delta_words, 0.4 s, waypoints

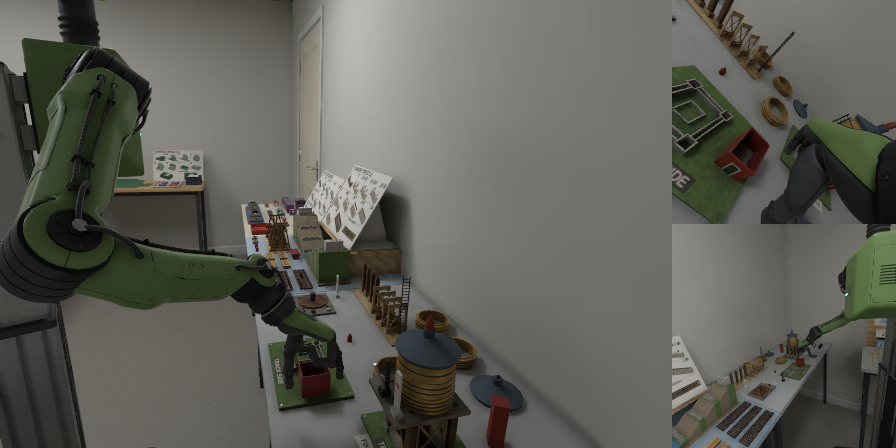R -24 448 581, 10 96 -25, 96 -2 29, 54, tips 15 -2 124, 15 92 126, 6 43 75, -10 41 65. Base. Camera 524, 1 26 97, 100 -3 0

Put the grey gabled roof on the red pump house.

R right 9 down 20 near 94 tipaway 1 tipleft 3 close 6t500506500i500497500m500501499r500500499 B500500500
